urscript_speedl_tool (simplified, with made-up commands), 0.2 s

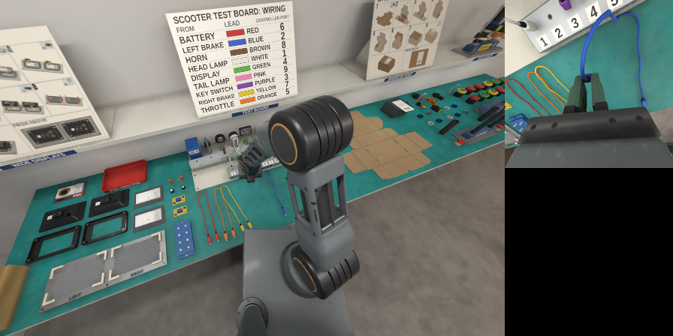R -11 647 407, -2 97 23, 99 0 10, 12. Base. Head 0 55. Camera 1559, 0 82 57, 100 0 0

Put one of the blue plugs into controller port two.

speedl(in_tool([0.170, -0.070, -0.015, -0.01, 0.67, -0.05]), a=5)
rq_move(255)
set_base([0.000, 0.000, 0.00])
set_head([0.00, 0.00])
